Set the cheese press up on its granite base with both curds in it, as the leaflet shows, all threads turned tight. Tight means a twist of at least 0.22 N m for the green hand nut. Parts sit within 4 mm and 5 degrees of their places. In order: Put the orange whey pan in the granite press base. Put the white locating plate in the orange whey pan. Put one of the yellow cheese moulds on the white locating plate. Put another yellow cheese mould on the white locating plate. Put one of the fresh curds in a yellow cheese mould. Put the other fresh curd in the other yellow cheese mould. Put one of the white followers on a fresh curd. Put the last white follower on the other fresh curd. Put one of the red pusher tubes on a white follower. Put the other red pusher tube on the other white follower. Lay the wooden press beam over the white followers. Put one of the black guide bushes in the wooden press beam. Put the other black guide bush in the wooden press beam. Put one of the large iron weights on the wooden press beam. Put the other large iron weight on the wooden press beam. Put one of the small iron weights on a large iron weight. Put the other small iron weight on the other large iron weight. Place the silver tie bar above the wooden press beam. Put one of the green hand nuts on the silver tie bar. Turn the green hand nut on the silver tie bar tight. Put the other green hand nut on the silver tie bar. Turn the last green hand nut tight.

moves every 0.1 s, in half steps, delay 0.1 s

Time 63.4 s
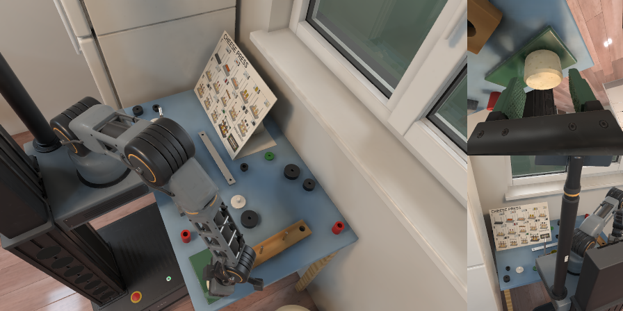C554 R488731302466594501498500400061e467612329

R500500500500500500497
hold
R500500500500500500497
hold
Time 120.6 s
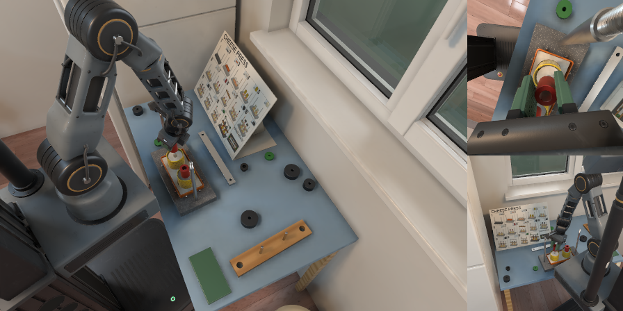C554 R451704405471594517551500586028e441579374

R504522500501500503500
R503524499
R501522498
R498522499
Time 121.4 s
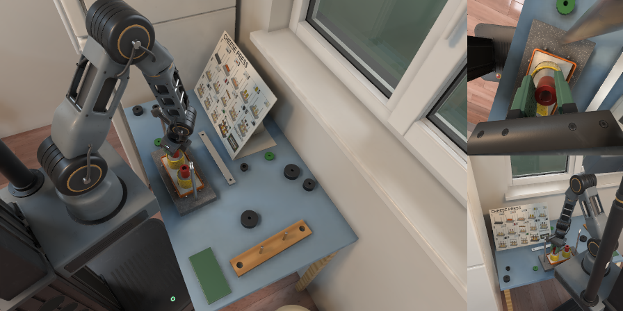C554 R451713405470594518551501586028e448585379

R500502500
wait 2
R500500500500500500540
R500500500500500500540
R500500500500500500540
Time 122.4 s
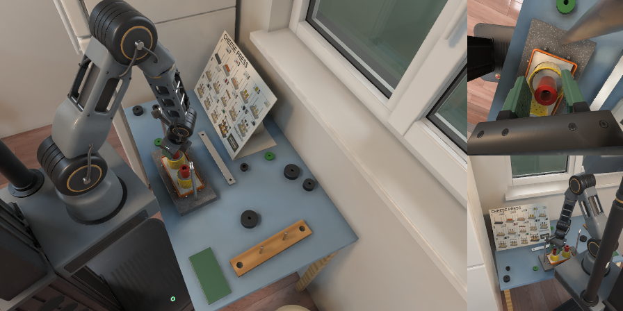C554 R451713405470594518551500586050e448585379

hold
hold
hold
hold
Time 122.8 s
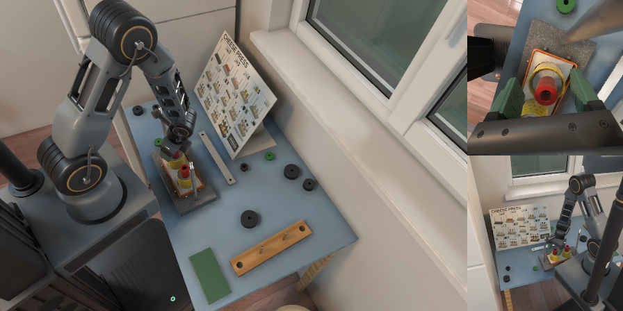C554 R451713405470594518551500586069e448585379

hold
R500488500
R500468500
R505448499500504500500
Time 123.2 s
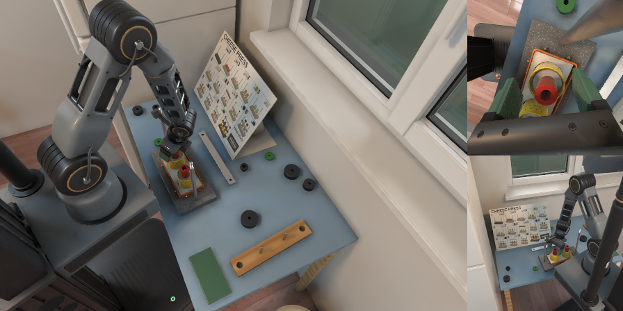C554 R451712405470594518551501586074e447584379

R514434496498512499500
R535436490498522496500
R562454480496530495500
R583474471496536495500
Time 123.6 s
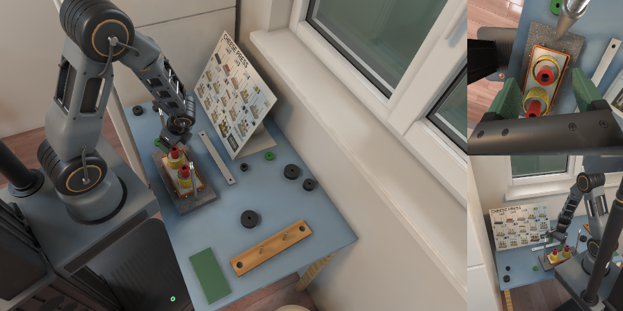C554 R456699404474594520561500579074e439576367

R587490464495536497500
R582500461495536497500
R578504459496538495500
R575506457494538494500
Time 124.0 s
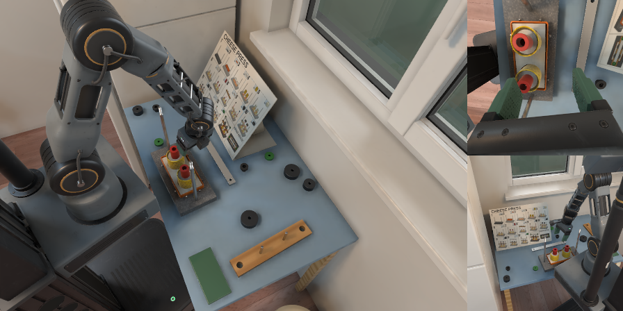C554 R472696397481595523578501563074e443576363

R573506456493538496500
R570506455493538496500
R566506453493538496500
R562506452494536499500
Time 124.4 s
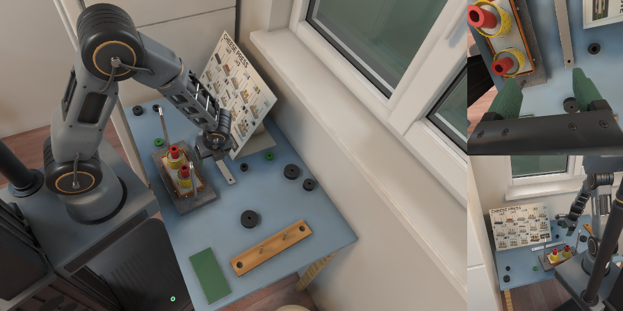C554 R490697386491597523594500535074e450578358

R562506452494536499500
R561506450492538498500
R556504449492538498500
R555504448494538499500
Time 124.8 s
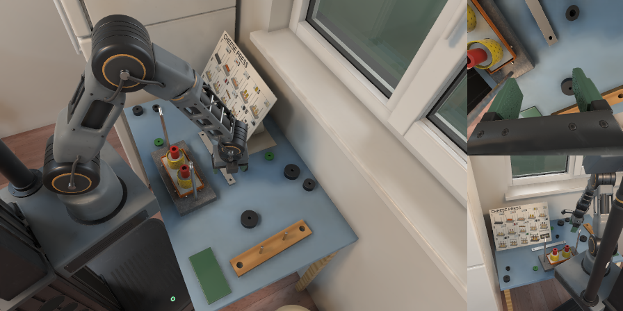C554 R501699377497598520599500511074e454580355

R554506446493536501500
R552506445493536501500
R552508445493538501500
R552510442493538501500
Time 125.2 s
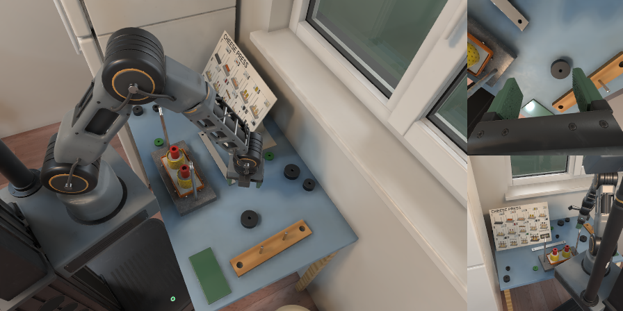C554 R513700366502599515599501484074e459584351

R550512441493536501500
R546514439494536503500
R546520436494538503500
R546526436494538503500
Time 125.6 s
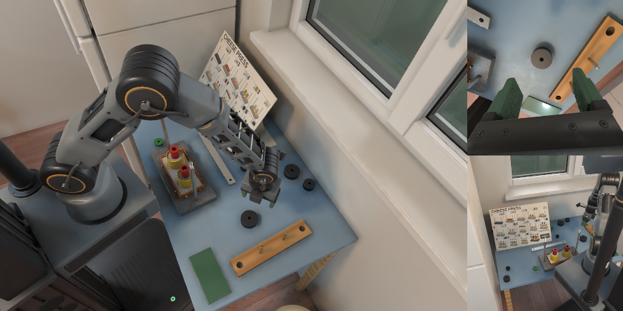C554 R523702353504599510590501457074e465588346

R543534437494536503500
R538548441494536503500
R531562446494538503500
R524576454495538504500
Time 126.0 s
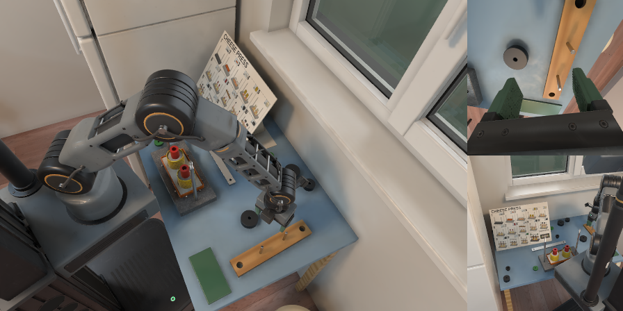C554 R532710340503600504575501434074e473597341

R517586466496536502500
R510584478496530502500
R505566491496522502500
R501540498497512501500
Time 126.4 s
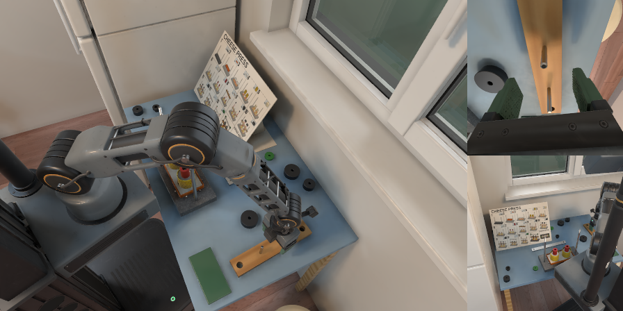C554 R536729331500600501554500416074e483614337

R499518502500506500500
hold
hold
R500514500
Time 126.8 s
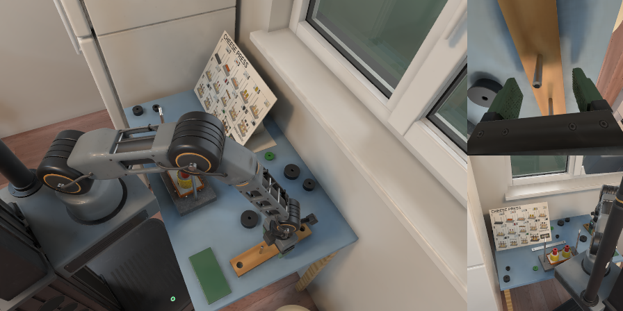C554 R536733331500600500550500413074e483616337

R500528500
R500532500
R500524500
R499514502
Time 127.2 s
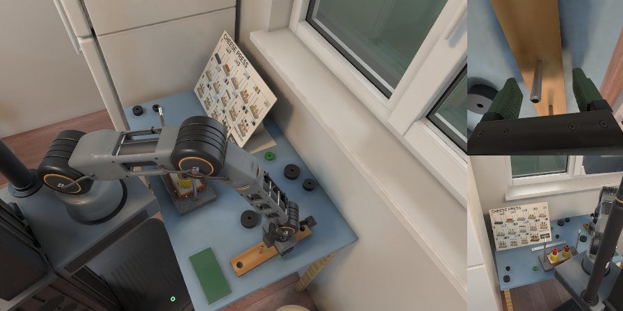C554 R536738331500600500550500413074e485621337

hold
hold
hold
R500500500498500499460
R500500500498500499460
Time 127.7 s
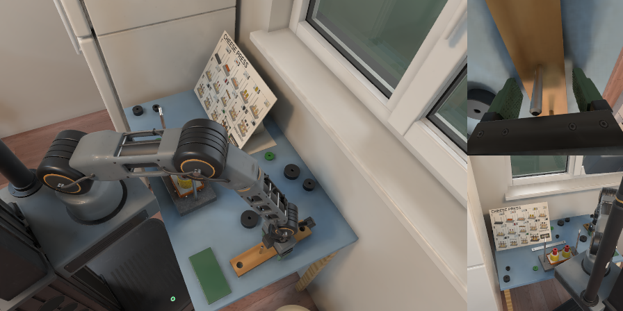C554 R536739332500600500550500413074e485621337

R500500500500500500460
hold
hold
hold
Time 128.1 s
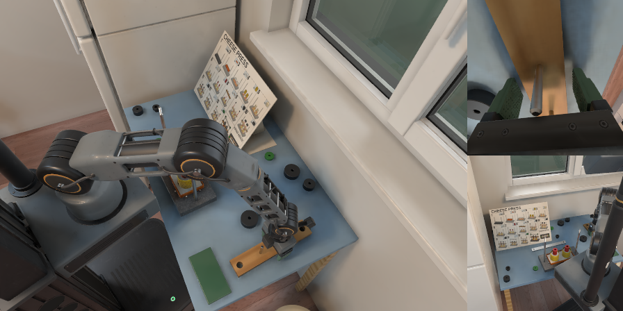C554 R536739332500600500550500413074e485621337

hold
R500500500500500500460
R500500500500500500460
R500500500500500500460
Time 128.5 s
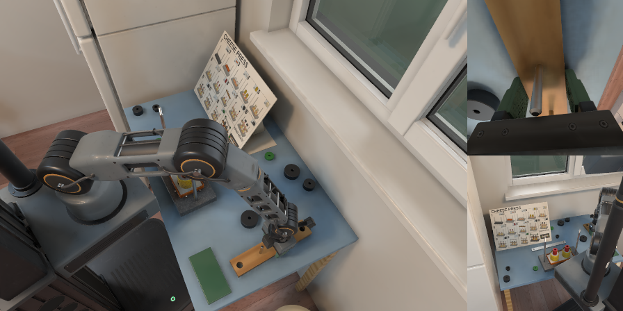C554 R536739332500600500550500413054e485621337

R500500500500500500490
R500500500500500500490
R499490502500498500490
R500474504500496500500
R498454520500490500500
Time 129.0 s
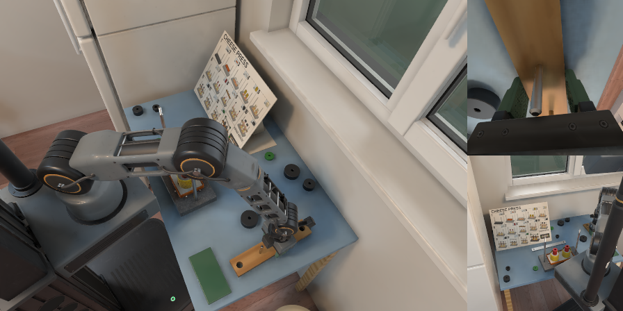C554 R536738332500600500551500414054e485620337

R489440544500482500500
R474434561500474500500
R461432568500468500500
R455436567499464502500
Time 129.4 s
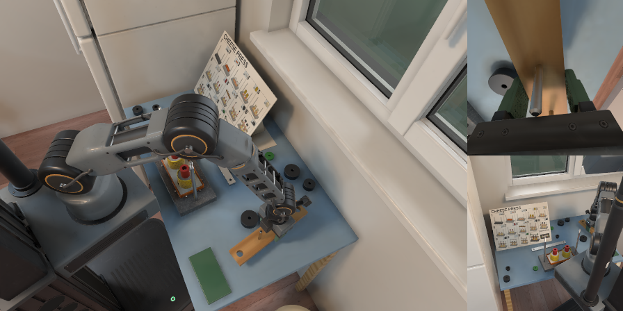C554 R533725342501600500563499423054e481610342

R451438566499462502500
R446442562502462501500
R446444559502462501500
R446448554500462500500
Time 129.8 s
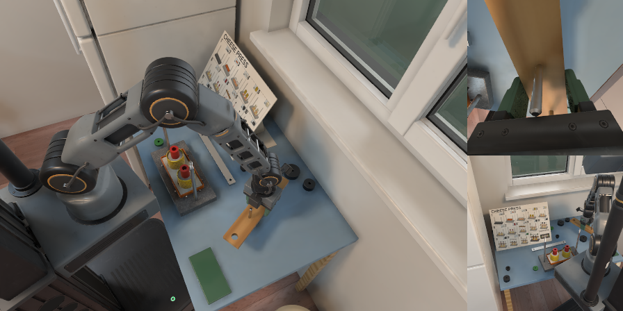C554 R522712355501600500582499443054e472596350

R446450554499462502500
R447450553499462502500
R445452552500462500500
R444452551502462501500
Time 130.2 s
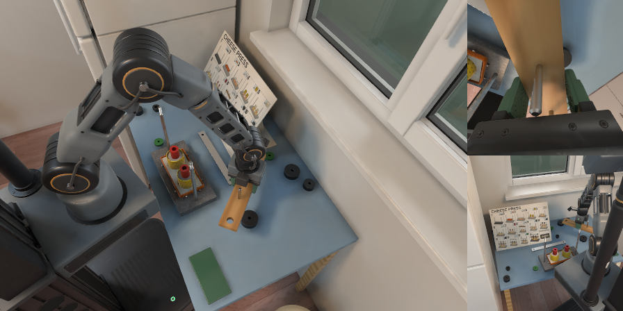C554 R511701367501600500595499469054e461585355

R444452549501462503500
R444452551499462502500
R441454551500464500500
R436452551500462500500
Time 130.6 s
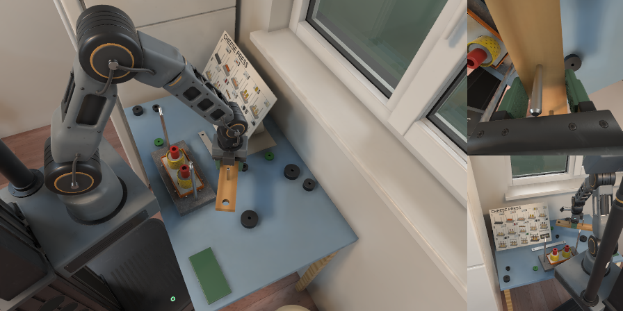C554 R497690379501600500600499499054e445576359

R437452549502462501500
R435450553502462501500
R432450555500464500500
R427450555499464502500
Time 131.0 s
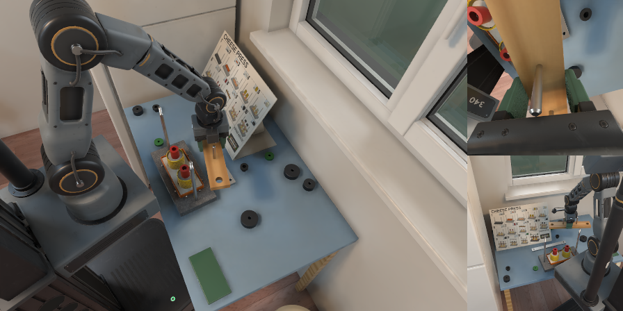C554 R483680390501600500596499527054e430570358

R427450555501466503500
R436458548502472501500
R449472538502480501500
R468486523499488502500
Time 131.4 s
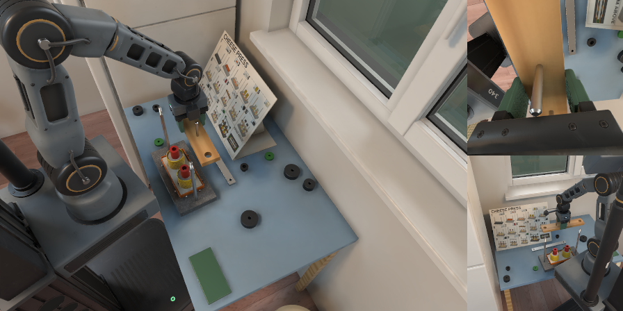C554 R469671400501600500588499547054e420568354

hold
hold
hold
R500498500
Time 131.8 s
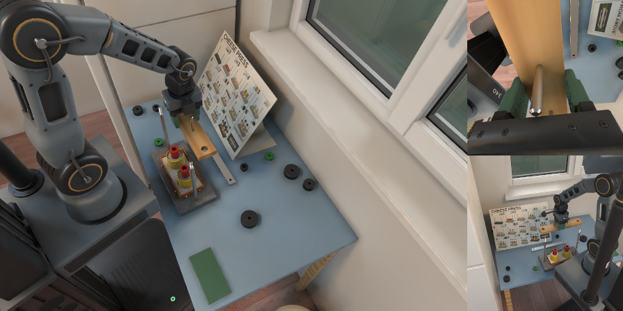C554 R467671401500600500587500549054e420568354

R492500498
R478502490
R465504480
R460506477502500501500
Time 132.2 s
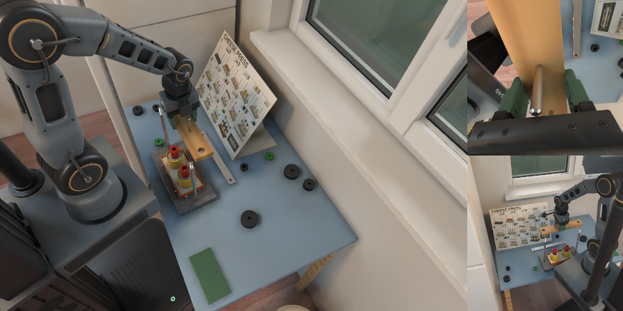C554 R464671400500600500587500548054e419568353

R464512482
R478518490
R491524495
R497532498
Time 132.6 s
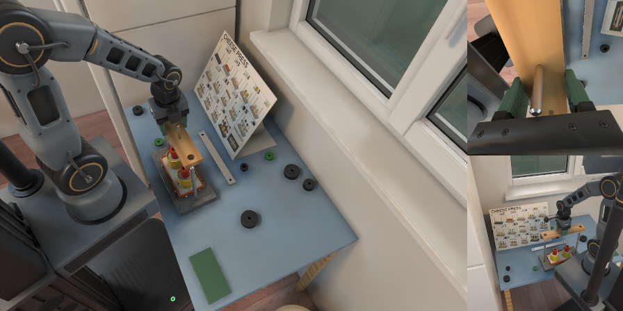C554 R458674397500600501588500548054e415567350

R498538499
R500544500
R501548498
R501548498
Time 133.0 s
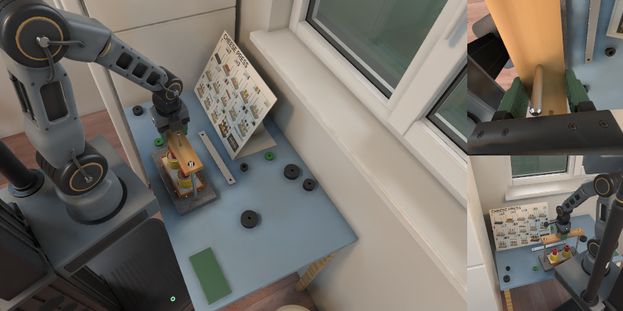C554 R458683397499600500587500549054e420568355

R500548500
R500548500
R500548500
R500548500
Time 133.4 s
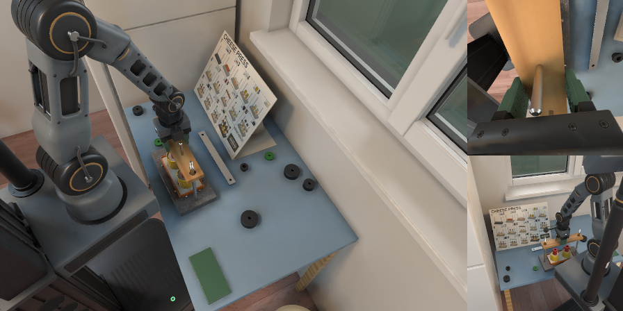C554 R458696397499600500587500549054e429572365

R500548500
R500548500
R500538500
R500526500
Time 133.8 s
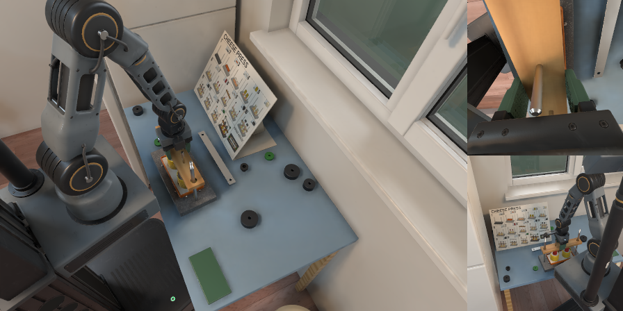C554 R458705397499600500587500549054e435575372

R500514500
hold
hold
R500500500
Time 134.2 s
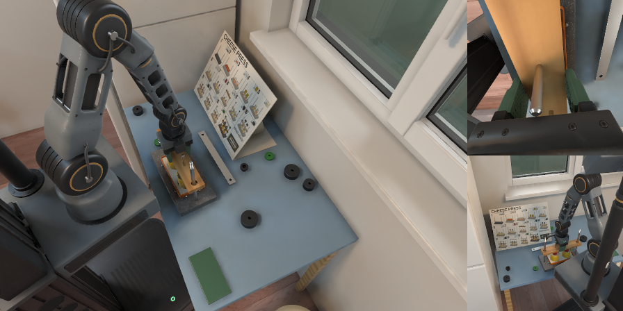C554 R458708397500600500587500549054e438578375

hold
hold
R498500499
hold
R498500499
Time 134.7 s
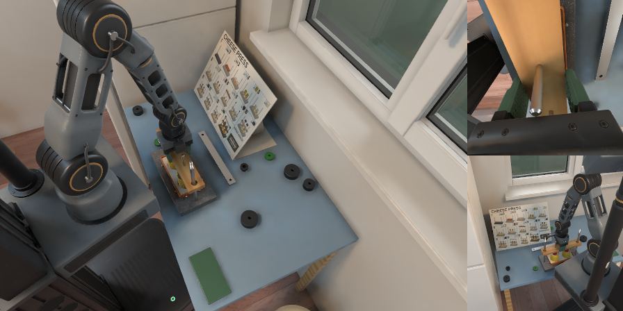C554 R458708397500600500587500549054e438578375

hold
hold
R498500499500500500511
hold
hold
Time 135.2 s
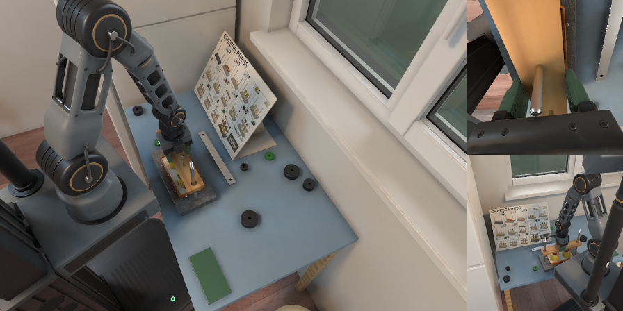C554 R457708396500600500587500549054e438578375

hold
hold
hold
R500488500
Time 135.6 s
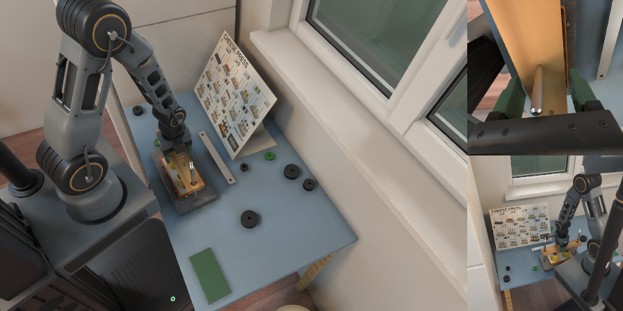C554 R457708396500600500587500549065e438578375

R500468500500498500500
R499446502497494498500
R495426504493488496500
R490414513489482491500
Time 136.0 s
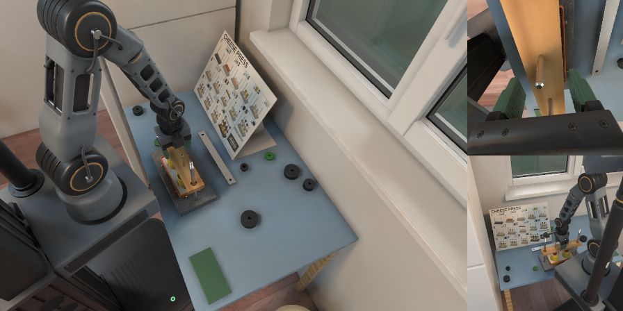C554 R457699397501600499586500551065e433574370

R483406525487478490500
R475410543485476489500
R467422562484474488500
R458442577483472486500
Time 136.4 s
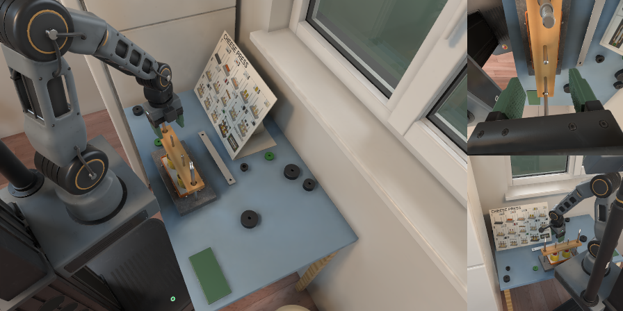C554 R453680403510599490576499565065e420568359

R456464590484472484500
R453484598484470484500
R457502600486470485500
R459518601488468481500
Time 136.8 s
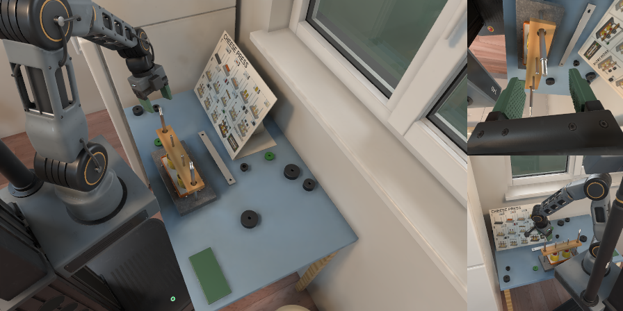C554 R442674425526595481558500581065e416571371

R461530597489468480500
R463540594490470481500
R467548594490470481500
R471556592493470480500
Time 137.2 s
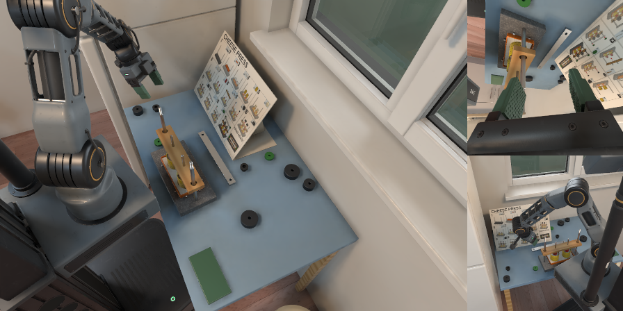C554 R434681446544588481538500592065e412581391

R471564587494470478500
R473572584496470479500
R476578578497472480500
R480584571497474482500
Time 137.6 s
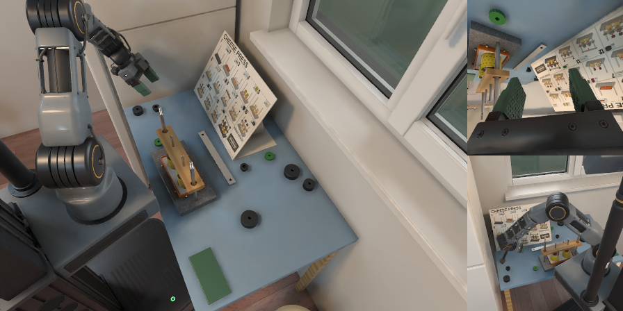C554 R429696463560579489518500598065e405598407

R482590564498474483500
R485596554499478486500
R490602542501484489500
R493592528501490494500
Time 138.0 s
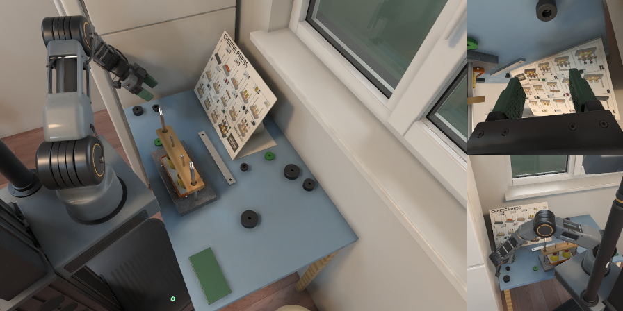C554 R425713474569572497504501600065e401613416

R499572513
R501546505
R502522501
hold
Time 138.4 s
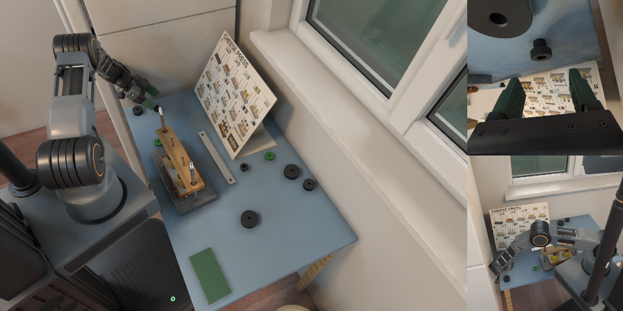C554 R425726477571571499501500600065e399628421

hold
R500500500
R502510501500500500485
R507528499
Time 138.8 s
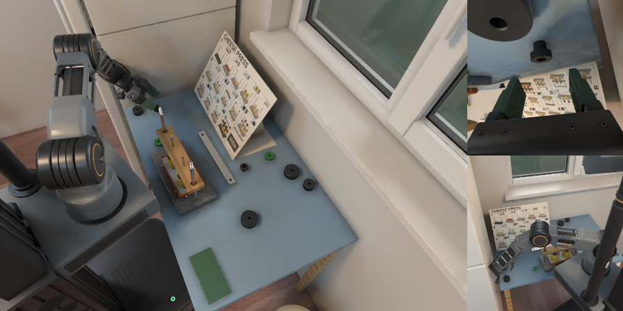C554 R425727477571571499501500600065e399628421

R510538499
R506538501
R500526500
R500512500
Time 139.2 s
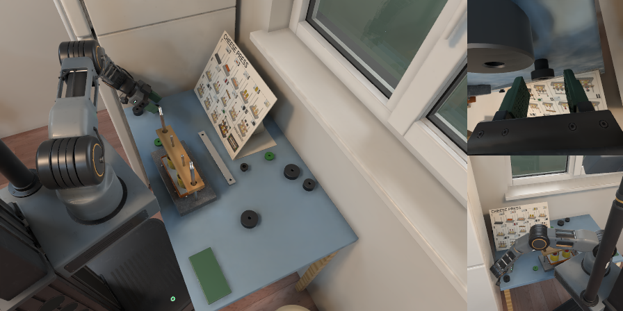C554 R426734477571571499501500600050e399634422

R500502500
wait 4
R500500500500500500460
R500500500500500500460
R500500500500500500460
hold
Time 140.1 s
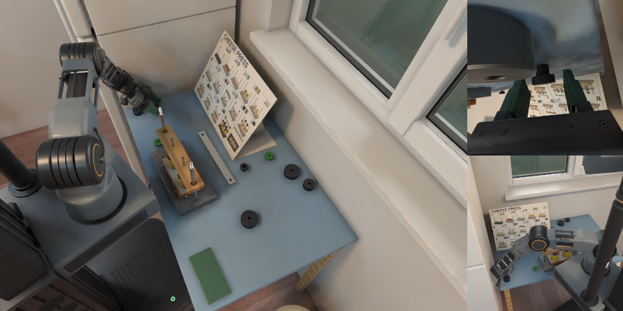C554 R426735477571571499501500600050e399635422

hold
R500498500500500500460
hold
hold
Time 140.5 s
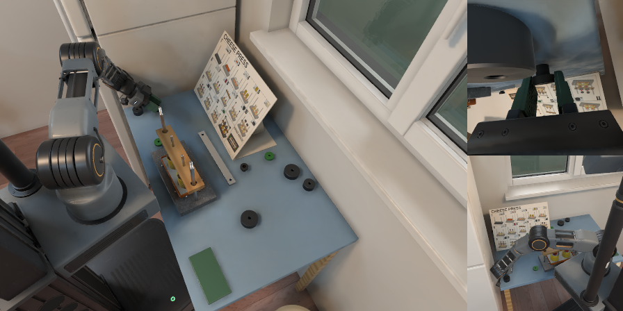C554 R426735477571571499501500600028e399635422

R501490498
R501468498
R502442492
R507420479
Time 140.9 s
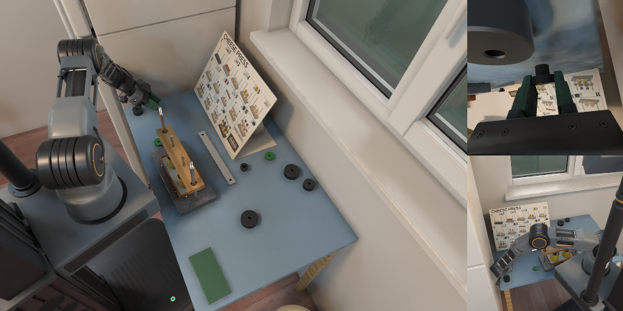C554 R426730477571571499501500600027e399632422

R514408464500502500500
R520408449500504500500
R523412439500512500500
R524416433498522499500
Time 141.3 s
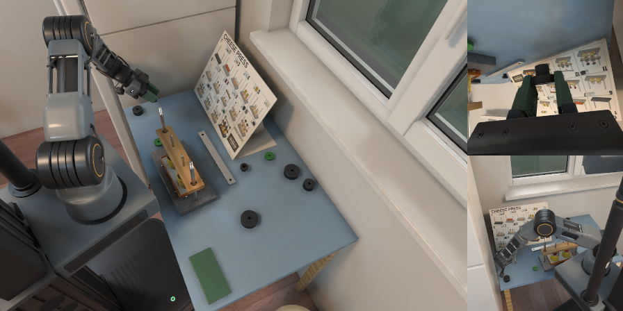C554 R429711468570571499503499600027e401613416

R524418429498530499500
R525420427498534499500
R524422426498536499500
R524422426498538499500
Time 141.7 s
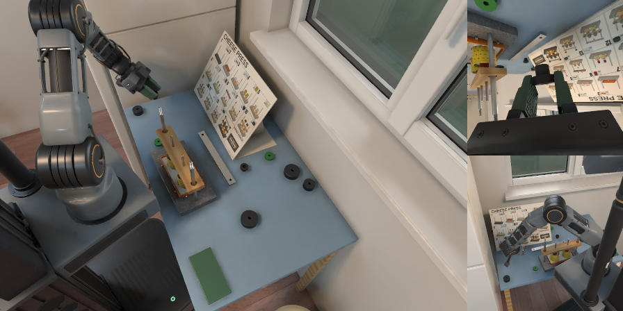C554 R435692452568571481527499596027e406593404

R525422424500540500500
R526424423499540502500
R526426423497538501500
R526426423498538499500
